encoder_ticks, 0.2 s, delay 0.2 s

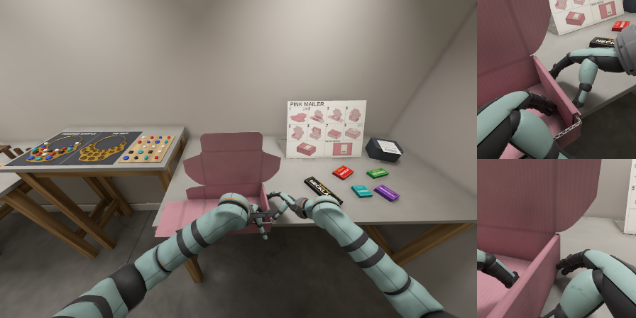R joints 26 37 -20 107 67 -60 65, 521 -126 29, -1 71 -71, 100 0 -2, 81, tips 13 -10 103, 19 87 104, 3 90 105. L joints 47 12 -43 103 57 -100 108, 452 -93 36, -22 -49 -84, -97 2 25, 81, tips 13 11 103, 19 -88 104, 4 -89 105. Torso joints 210. Base. Camera 172 -3 544, 78 -2 -62, -2 -100 0
2341,2471,1819,3266,2809,1368,2786,81,13,-10,103,19,87,104,3,90,105,2588,2181,1553,3217,2694,909,3279,81,13,11,103,19,-88,104,4,-89,105,210,0,0,2048

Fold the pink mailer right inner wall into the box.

2341,2465,1817,3267,2800,1367,2795,68,21,-7,103,19,78,107,3,90,105,2590,2181,1551,3214,2695,921,3265,69,13,10,103,23,-76,107,4,-89,106,210,0,0,2048
